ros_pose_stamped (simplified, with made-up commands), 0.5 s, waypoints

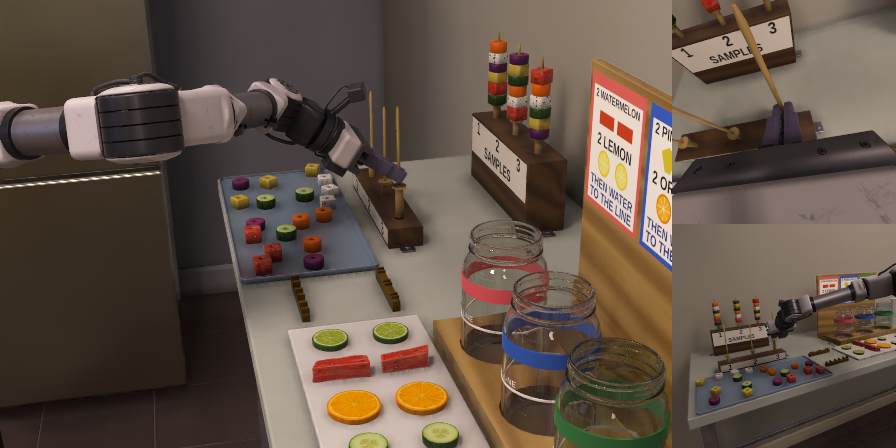R 843 198 110, 80 19 -57, 23 -97 0, 3. Base. Camera 839 -1265 643, -6 92 -39, 100 5 -4
pose: {position: {x: 0.8435, y: 0.1985, z: 0.1101}, orientation: {x: -0.879, y: -0.103, z: -0.462, w: 0.053}}
gripper: {position: 0.0030}
base: {forward: 0.0000, left: 0.0000, turn_left: 0.000}

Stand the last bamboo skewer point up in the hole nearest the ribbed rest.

pose: {position: {x: 0.8435, y: 0.1985, z: 0.0968}, orientation: {x: -0.879, y: -0.103, z: -0.462, w: 0.053}}
gripper: {position: 0.0000}
base: {forward: -0.0002, left: 0.0000, turn_left: 0.000}
